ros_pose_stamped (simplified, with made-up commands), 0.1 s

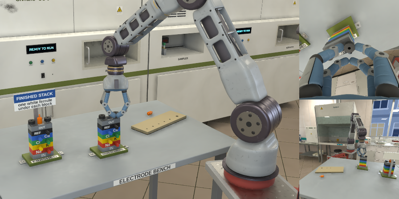R 652 -369 156, 1 14 -99, -99 11 0, 22, tips 18 -18 146, 18 20 147, -18 7 142, -18 -8 143. Base. Camera 900 1036 699, -24 -91 -32, -97 25 3
pose: {position: {x: 0.6524, y: -0.3692, z: 0.1560}, orientation: {x: -0.667, y: 0.742, z: 0.047, w: 0.050}}
gripper: {position: 0.0219}
thumb: {thumb_x: 0.0184, thumb_y: -0.0182, thumb_z: 0.1461}
index: {index_x: 0.0184, index_y: 0.0197, index_z: 0.1465}
middle: {middle_x: -0.0184, middle_y: 0.0072, middle_z: 0.1425}
ring: {ring_x: -0.0184, ring_y: -0.0079, ring_z: 0.1425}
base: {forward: 0.0000, left: 0.0000, turn_left: 0.000}

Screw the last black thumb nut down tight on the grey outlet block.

pose: {position: {x: 0.6444, y: -0.3700, z: 0.1560}, orientation: {x: -0.822, y: 0.566, z: 0.057, w: 0.037}}
gripper: {position: 0.0282}
thumb: {thumb_x: 0.0184, thumb_y: -0.0232, thumb_z: 0.1461}
index: {index_x: 0.0184, index_y: 0.0237, index_z: 0.1465}
middle: {middle_x: -0.0184, middle_y: 0.0113, middle_z: 0.1425}
ring: {ring_x: -0.0184, ring_y: -0.0119, ring_z: 0.1425}
